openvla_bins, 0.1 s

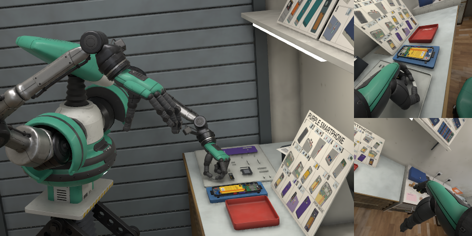R -56 18 1252, 9 96 27, 97 -1 -26, 96, tips 15 -12 123, 21 106 124, 4 106 125, -13 107 122, -28 104 102. L 137 228 2077, -12 99 3, -75 -11 65, 8, tips 18 -30 106, 18 -62 108, 7 -44 67, -10 -41 60, -21 -40 54. Base. Camera 1650, -9 -96 -27

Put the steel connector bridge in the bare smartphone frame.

128 128 128 128 128 128 255 128 128 128 128 128 128 128 128 128 128 128 128 128 128 128 128 127 128 131 130 125 13 128 128 128 128 128 128 128 128 128 128 128 128 128 128 128 128 128 128
